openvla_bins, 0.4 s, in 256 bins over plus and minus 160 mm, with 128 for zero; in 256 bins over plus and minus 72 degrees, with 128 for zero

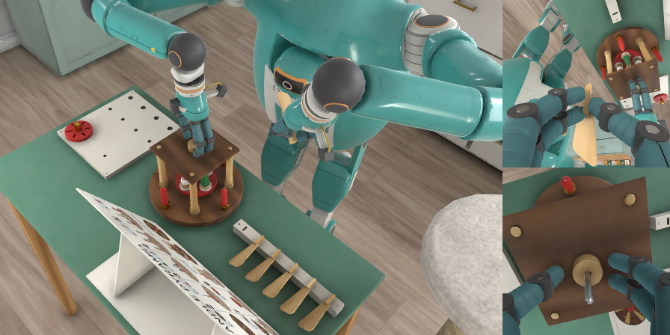R -128 -58 1135, -3 69 72, 56 61 -56, 44, tips 0 -31 145, 12 30 146, -12 30 146. L 78 -65 919, -17 20 96, -96 18 -21, 1, tips 0 10 145, 12 -8 146, -12 -8 147. Base. Camera 976, 4 -66 -75

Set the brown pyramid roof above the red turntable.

129 111 111 128 128 128 71 128 132 128 128 123 128 128 123 128 128 128 128 128 128 128 0 128 128 128 128 128 128 128 128 128 128 128 128
